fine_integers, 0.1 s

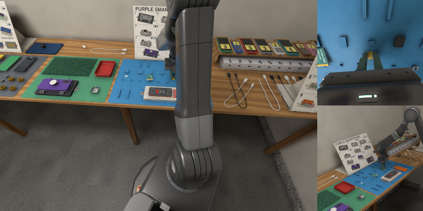R 485 273 12, 1 0 -100, 54 -84 0, 17. Base. Camera -105 38 598, 51 29 -81, 50 -87 0
48535,27263,1206,30148,8743,73,1695,0,0,0

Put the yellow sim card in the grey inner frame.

48486,27271,654,30149,8743,77,1690,8,-3,-6
